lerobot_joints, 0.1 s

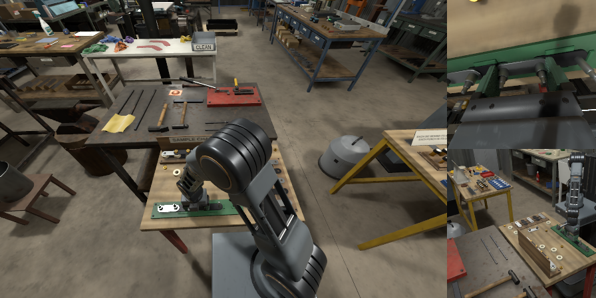R joints -47 30 125 -1 25 48, 307 264 35, 0 -1 -100, 0 -100 1, 80. Torso joints 518. Base. Camera 18 163 724, 66 -3 -75, -5 -100 0
{"j1.pos": -47.1, "j2.pos": 30.3, "j3.pos": 125.2, "j4.pos": -0.7, "j5.pos": 24.7, "j6.pos": 47.6, "grip.pos": 85, "t1.pos": 518.5, "forward.pos": 0.0, "left.pos": 0.0, "turn_left.pos": 0.0}

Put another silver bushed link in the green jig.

{"j1.pos": -47.1, "j2.pos": 30.5, "j3.pos": 125.1, "j4.pos": -0.7, "j5.pos": 24.6, "j6.pos": 47.6, "grip.pos": 96, "t1.pos": 518.4, "forward.pos": 0.1, "left.pos": 0.0, "turn_left.pos": 0.0}
